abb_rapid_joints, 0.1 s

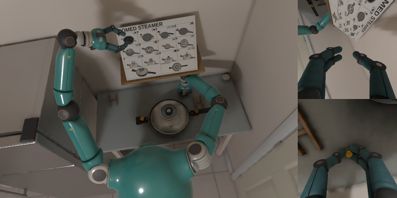R joints 84 56 -69 70 -92 83 137, 583 -283 867, -1 2 -100, 26 97 1, 7, tips 0 -12 145, 12 13 146, -12 11 146. L joints 151 49 -72 40 -43 84 40, 483 16 1556, 33 -81 -48, 89 10 44, 26, tips 0 22 146, 12 -21 147, -12 -21 147. Torso joints 459. Base. Camera -227 -96 2178, 53 5 -85, -11 -99 -12
T_ROB_R: MoveAbsJ [84.2,56.3,-69.3,70.1,-91.7,83.4,136.5], vmax, fine, tool0;
T_ROB_R: g_MoveTo 6.9;
T_ROB_R: Set_thumb [0.0,-11.7,144.6];
T_ROB_R: Set_index [11.5,13.4,146.1];
T_ROB_R: Set_middle [-11.5,11.2,146.3];
T_ROB_L: MoveAbsJ [150.9,48.9,-72.1,39.8,-42.8,83.6,40.5], vmax, fine, tool0;
T_ROB_L: g_MoveTo 26.1;
T_ROB_L: Set_thumb [0.0,22.2,145.6];
T_ROB_L: Set_index [11.5,-20.9,146.8];
T_ROB_L: Set_middle [-11.5,-21.0,146.6];
Set_torso [458.6];
Set_base [0.0,0.0,0.0];

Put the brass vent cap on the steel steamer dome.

T_ROB_R: MoveAbsJ [83.3,59.7,-68.9,77.1,-94.4,79.9,140.5], vmax, fine, tool0;
T_ROB_R: g_MoveTo 0.0;
T_ROB_R: Set_thumb [0.0,-2.6,140.8];
T_ROB_R: Set_index [11.5,5.7,143.6];
T_ROB_R: Set_middle [-11.5,3.4,143.5];
T_ROB_L: MoveAbsJ [150.9,49.0,-72.1,40.1,-42.8,83.5,40.6], vmax, fine, tool0;
T_ROB_L: g_MoveTo 26.4;
T_ROB_L: Set_thumb [0.0,22.3,145.6];
T_ROB_L: Set_index [11.5,-20.8,146.8];
T_ROB_L: Set_middle [-11.5,-20.6,146.5];
